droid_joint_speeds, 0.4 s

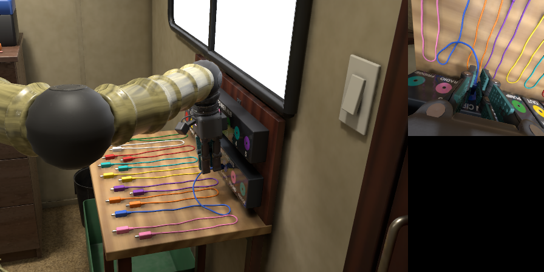R joints 121 77 55 111 -91 -79 55, 658 -510 843, 11 -4 -99, 38 93 1, 12. Torso joints 523. Camera -18 -1250 1366, 60 69 -41, 76 -65 4

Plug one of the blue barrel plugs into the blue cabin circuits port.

[0.00, -0.01, 0.00, -0.02, 0.02, 0.01, -0.01, 1.00, 0.000]
